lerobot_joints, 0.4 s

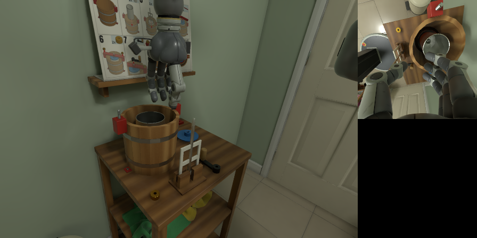R joints -44 37 -16 114 4 35 15, 495 242 274, 4 -4 -100, 100 -7 4, 41, tips 0 -37 177, 30 28 178, 0 28 178, -30 27 178. Torso joints 896. Base. Camera 56 491 438, 75 -51 -42, -54 -84 5
{"j1.pos": -44.3, "j2.pos": 37.4, "j3.pos": -16.1, "j4.pos": 113.6, "j5.pos": 4.5, "j6.pos": 34.6, "j7.pos": 15.1, "grip.pos": 27, "thumb_x.pos": 0.0, "thumb_y.pos": -36.9, "thumb_z.pos": 176.6, "index_x.pos": 30.3, "index_y.pos": 27.6, "index_z.pos": 178.5, "middle_x.pos": 0.0, "middle_y.pos": 27.5, "middle_z.pos": 178.4, "ring_x.pos": -30.3, "ring_y.pos": 26.9, "ring_z.pos": 178.3, "t1.pos": 895.9, "forward.pos": 0.0, "left.pos": 0.0, "turn_left.pos": 0.0}

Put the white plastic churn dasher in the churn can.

{"j1.pos": -55.8, "j2.pos": 35.4, "j3.pos": -26.6, "j4.pos": 119.0, "j5.pos": 11.3, "j6.pos": 36.1, "j7.pos": 42.2, "grip.pos": 18, "thumb_x.pos": 0.0, "thumb_y.pos": -26.9, "thumb_z.pos": 175.3, "index_x.pos": 30.3, "index_y.pos": 23.9, "index_z.pos": 178.0, "middle_x.pos": 0.0, "middle_y.pos": 24.3, "middle_z.pos": 177.9, "ring_x.pos": -30.3, "ring_y.pos": 23.7, "ring_z.pos": 177.8, "t1.pos": 895.9, "forward.pos": 0.2, "left.pos": 0.0, "turn_left.pos": 0.0}
